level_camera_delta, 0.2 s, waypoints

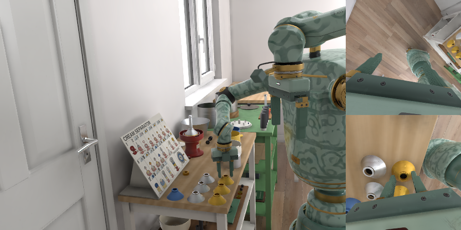R 187 625 1358, 0 100 -1, 100 0 4, 42. L 259 238 764, 0 100 0, -16 0 99, 110. Base. Camera 662, -2 24 97, 100 8 0

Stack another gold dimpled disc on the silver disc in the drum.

R500500500500501500460 L500500499500500500500 B500500500
